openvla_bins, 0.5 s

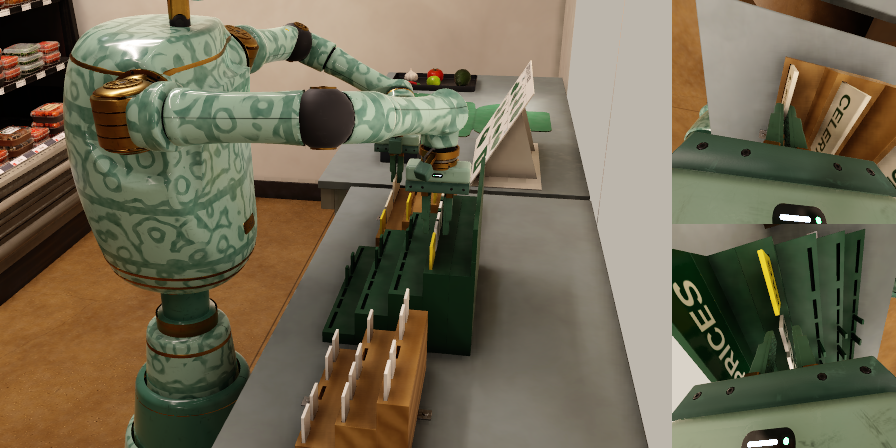R 182 5 1456, 1 92 39, -98 -7 19, 24. L 156 -120 2062, 1 91 40, 98 8 -19, 4. Base. Camera 778, -1 -92 -39

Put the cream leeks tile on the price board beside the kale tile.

107 107 100 128 128 128 55 129 90 81 128 128 128 0 128 128 128
